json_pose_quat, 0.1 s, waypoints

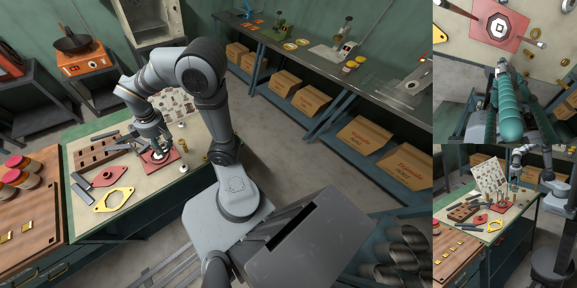R 418 133 193, 0 0 -100, 88 -47 0, 50. Base. Camera -2 130 746, 46 -31 -83, -56 -83 0
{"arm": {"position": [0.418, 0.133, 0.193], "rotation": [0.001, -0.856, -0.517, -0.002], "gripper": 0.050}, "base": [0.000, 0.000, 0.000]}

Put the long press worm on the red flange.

{"arm": {"position": [0.495, 0.175, 0.220], "rotation": [0.001, -0.863, -0.505, 0.000], "gripper": 0.041}}
